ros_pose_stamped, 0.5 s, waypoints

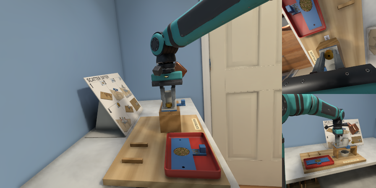R 654 59 133, 0 0 -100, 67 75 0, 25. Camera 162 400 279, 90 -41 -16, -43 -90 -10
pose: {position: {x: 0.6538, y: 0.0590, z: 0.1328}, orientation: {x: 0.357, y: 0.934, z: 0.000, w: 0.002}}
gripper: {position: 0.0252}

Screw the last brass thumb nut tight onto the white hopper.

pose: {position: {x: 0.6535, y: 0.0590, z: 0.1326}, orientation: {x: 0.831, y: 0.556, z: -0.002, w: -0.001}}
gripper: {position: 0.0152}
